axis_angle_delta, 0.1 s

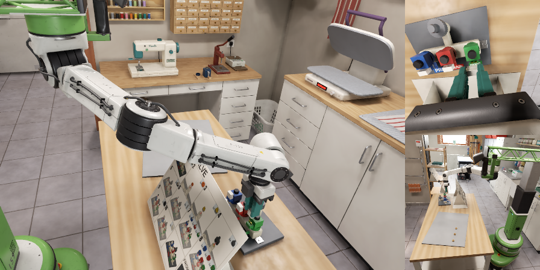R 827 -348 134, 0 0 -100, 16 -99 0, 21. Base. Camera 466 -865 769, 28 80 -53, 95 -29 7

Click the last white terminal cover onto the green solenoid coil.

position: 0.1 -0.3 -0.6; rotation: -0.88 -0.38 -0.27 0.4; gripper: 0.0
base: 0.0 0.0 0.0
